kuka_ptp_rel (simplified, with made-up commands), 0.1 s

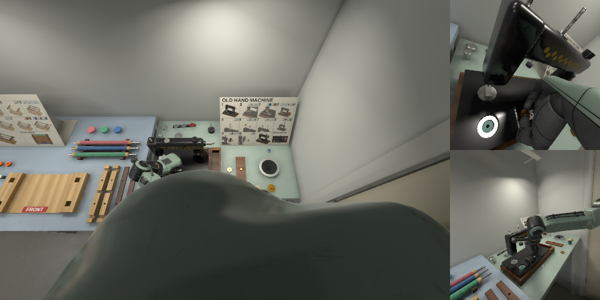R joints -28 7 83 -37 -90 91, 534 103 70, 1 1 -100, 46 -89 0, 8, tips 20 35 129, 24 74 132, 8 52 86, -14 49 76. Torso joints 821. Base. Camera 90 -23 982, 43 -17 -89, -36 -93 0

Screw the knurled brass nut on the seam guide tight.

PTP_REL {A1 -0.10, A2 1.09, A3 -1.34, A4 0.22, A5 -1.95, A6 2.65}
GRIP(0.0)
SET_thumb({thumb_x 0.6, thumb_y 1.7, thumb_z -0.8})
SET_index({index_x 0.1, index_y -1.2, index_z -0.4})
SET_middle({middle_x 0.0, middle_y -0.2, middle_z -1.0})
SET_ring({ring_x 0.0, ring_y 0.0, ring_z -1.0})
